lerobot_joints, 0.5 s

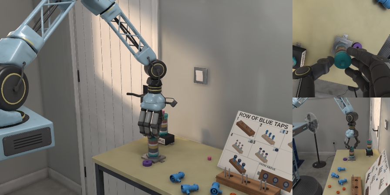R joints -26 46 -29 106 35 39 132, 694 45 856, -4 1 -100, -92 -39 3, 42, tips 0 -30 176, 30 21 176, 0 36 179, -30 21 177. Torso joints 523. Camera -224 -1079 1387, 60 76 -25, 78 -62 -2
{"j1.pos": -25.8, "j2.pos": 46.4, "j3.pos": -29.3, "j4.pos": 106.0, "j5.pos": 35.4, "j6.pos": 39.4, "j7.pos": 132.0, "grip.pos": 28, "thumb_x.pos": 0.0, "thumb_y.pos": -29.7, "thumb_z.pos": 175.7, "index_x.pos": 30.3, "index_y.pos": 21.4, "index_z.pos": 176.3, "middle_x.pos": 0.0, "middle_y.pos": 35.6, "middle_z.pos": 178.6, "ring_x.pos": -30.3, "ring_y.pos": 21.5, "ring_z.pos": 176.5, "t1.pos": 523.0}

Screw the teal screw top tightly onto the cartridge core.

{"j1.pos": -31.4, "j2.pos": 49.3, "j3.pos": -37.4, "j4.pos": 106.1, "j5.pos": 44.0, "j6.pos": 42.8, "j7.pos": 161.4, "grip.pos": 18, "thumb_x.pos": 0.0, "thumb_y.pos": -19.1, "thumb_z.pos": 172.6, "index_x.pos": 30.3, "index_y.pos": 21.8, "index_z.pos": 176.3, "middle_x.pos": 0.0, "middle_y.pos": 18.7, "middle_z.pos": 174.7, "ring_x.pos": -30.3, "ring_y.pos": 21.1, "ring_z.pos": 176.6, "t1.pos": 522.9}
